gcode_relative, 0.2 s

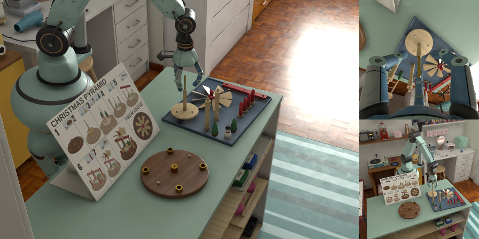R 421 165 161, -1 0 -100, 1 100 0, 58, tips 0 -36 147, 32 19 147, -33 19 147. Base. Camera 1080 -1228 1114, -36 73 -59, 90 44 0

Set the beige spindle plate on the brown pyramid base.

G91 G1 X0.2 Y0.1 Z-20.9 A0.0 B0.0 C0.0 S36.2
M100 (thumb) 0.0 7.5 0.0
M100 (index) -5.1 -3.0 0.1
M100 (middle) 5.1 -3.0 0.1
